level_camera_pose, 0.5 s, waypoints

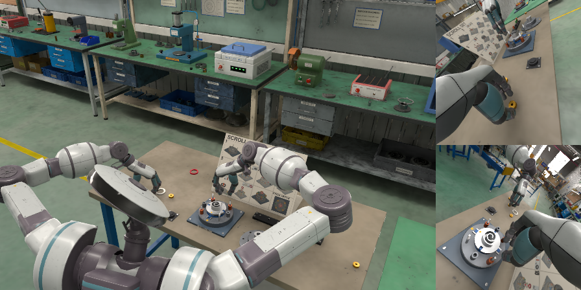R 33 981 1304, -1 100 4, -93 -3 36, 21, tips 21 38 153, 34 79 155, 9 79 155. L -340 1060 1406, 1 100 0, -100 1 -6, 31, tips 21 -32 153, 34 -83 154, 9 -84 155. Base. Camera 1104, 0 50 87, 100 0 0
R508745576499600504407497536021t500500500i500500500m500500500 L415765601501600500400501494031t500500500i500500500m500500500 B500500500

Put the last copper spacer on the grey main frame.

R552751558499600501408499538021t499500500m500501500 L415765601500600500400500494031t500499500i500499500
